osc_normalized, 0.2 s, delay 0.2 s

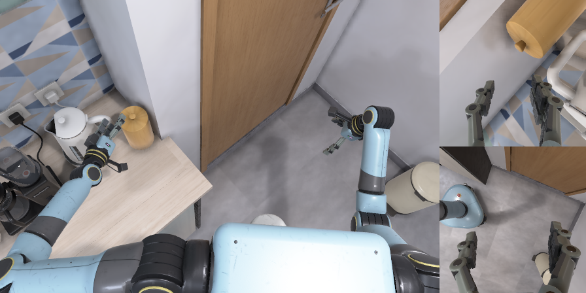R 511 -249 195, 14 24 -96, 93 -37 4, 104. L 477 491 258, 95 -11 -30, -11 76 -64, 60. Camera -2 172 1240, 39 -3 -92, 7 -100 6

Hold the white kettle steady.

[0.000, 0.000, 0.000, 0.000, 0.000, 0.000, -1.00, -0.017, 0.064, -0.047, -0.167, -0.044, 0.142, -0.15]
